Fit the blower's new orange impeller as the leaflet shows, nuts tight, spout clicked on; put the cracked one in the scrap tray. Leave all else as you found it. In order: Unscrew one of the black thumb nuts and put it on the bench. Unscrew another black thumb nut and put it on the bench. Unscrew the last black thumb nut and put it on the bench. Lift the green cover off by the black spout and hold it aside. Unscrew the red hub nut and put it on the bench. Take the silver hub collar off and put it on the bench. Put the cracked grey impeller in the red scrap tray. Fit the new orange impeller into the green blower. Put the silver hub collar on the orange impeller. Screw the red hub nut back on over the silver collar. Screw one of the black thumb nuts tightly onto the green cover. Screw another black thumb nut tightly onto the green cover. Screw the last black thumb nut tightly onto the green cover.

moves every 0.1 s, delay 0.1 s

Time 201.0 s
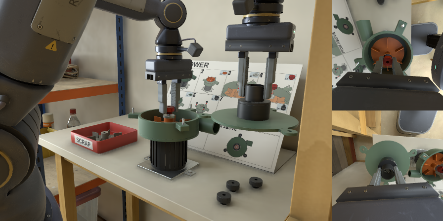C514 R541523376500600500416500554035e489455318 L502541416500600500407500463025e427461405

L499499501500555499500
L499499501500556499500
L499499501500556499500
L499499501500555499500
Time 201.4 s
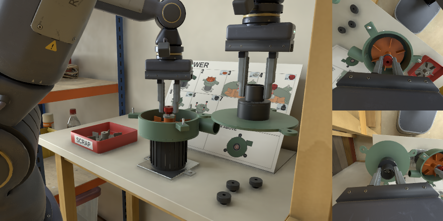C514 R542523376500600500416500554035e489455318 L502541416500600500410500544025e426461412

L499499501500555499500
L499499501500556499500
L499499501500557499500
L499499501500556499500
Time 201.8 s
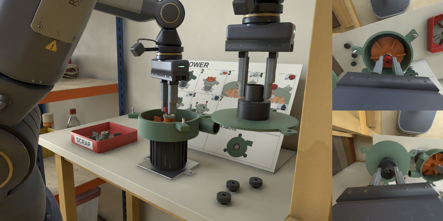C514 R542523376500600500416500554035e489455318 L502541416500600500474500597025e426463418

L499499501500555499500
L499499501500555499500
L499499501500556500500
L499499501500556500500
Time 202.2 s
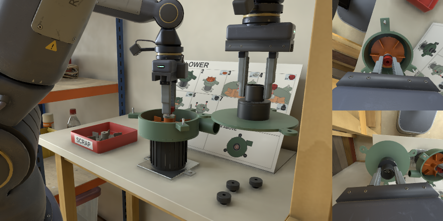C514 R542523376500600500416500554035e489455318 L502541416500600500554500584025e425465424

L499499501500556499500
L499499501500555499500
L499499501500556499500
L499499501500556499500
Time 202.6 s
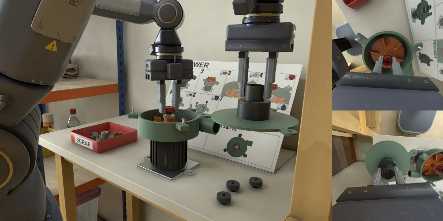C514 R542523376500600500416500554035e489455318 L502541416500600500599500515025e426467429

L499499501500557499500
L499499501500556499500
L499499501500555499500
L499499501500556499500
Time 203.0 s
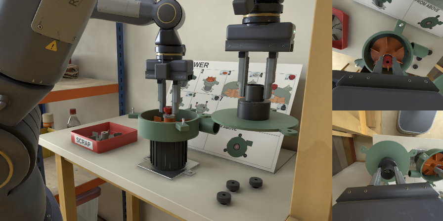C514 R542523376500600500416500554035e489455318 L502541416500600500576500436025e426471434

L499499501500551499511
L499499501500531499500
L499499501500511499500
hold
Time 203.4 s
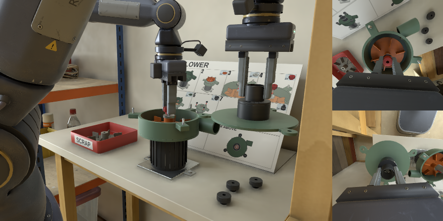C514 R542523376500600500416500554035e489455318 L502541416500600500527500404025e426473437

hold
hold
L499499499500500500500
hold
